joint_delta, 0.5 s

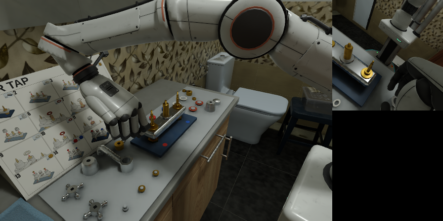R joints -28 57 45 -55 144 137, 607 266 93, 10 -7 -99, -96 -29 -7, 17, tips 24 39 155, 24 94 156, 9 62 106, -14 57 94, -30 55 85. Torso joints 520. Base. Camera 192 515 453, 60 -61 -52, -72 -69 -2

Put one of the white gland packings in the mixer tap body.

R467546454387484337501t500500499i500501500m500500501r500500500l500500500 B500500500
